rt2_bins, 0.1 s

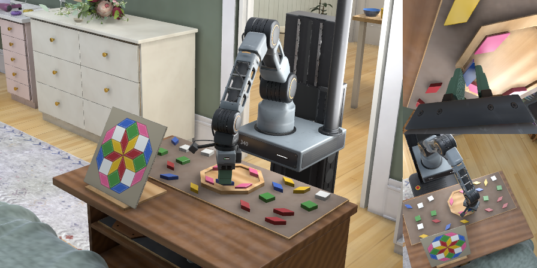R 511 150 53, 1 0 -100, -71 -70 0, 24. Camera 1816 1235 861, -69 -63 -36, -68 74 1

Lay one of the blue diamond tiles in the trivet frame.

0 128 128 125 128 128 128 206
